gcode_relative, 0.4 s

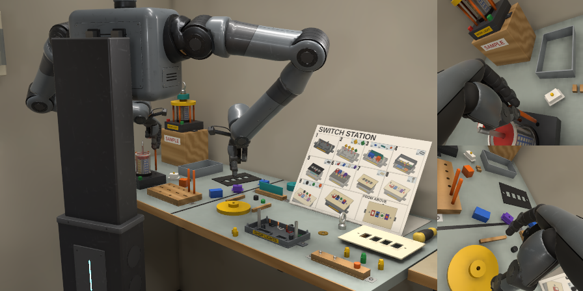R 341 -209 141, 0 0 -100, 93 37 0, 46, tips 16 4 123, 27 88 125, 6 44 75, -13 40 66. L 510 206 156, 3 -1 -100, -96 -28 -2, 0, tips 17 -38 124, 24 -53 125, 6 -53 124, -13 -41 61. Base. Camera -1151 -834 581, 89 41 -21, 42 -91 -1

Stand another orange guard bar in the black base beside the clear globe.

T2 G91 G1 X0.2 Y3.1 Z-9.5 A-0.9 B1.4 C0.0 S0.6
